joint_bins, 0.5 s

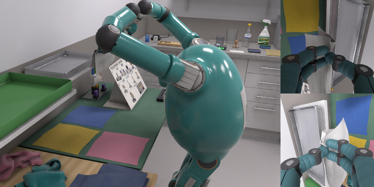R joints 122 61 -64 119 -95 96 83, 458 -94 465, 65 1 -76, -76 -1 -65, 0, tips 0 -6 142, 12 6 144, -12 5 144. L joints 120 59 -62 118 -96 100 85, 458 91 460, 64 2 -77, 77 1 64, 0, tips 0 4 142, 12 -6 145, -12 -6 144. Torso joints 469. Base. Camera -131 1350 776, 27 -89 -36, -95 -31 3

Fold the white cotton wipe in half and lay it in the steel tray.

130 112 119 92 90 114 107 0 128 128 128 128 128 128 128 128 128 123 131 123 102 91 110 97 0 128 128 128 128 128 128 128 128 128 129 128 128 128
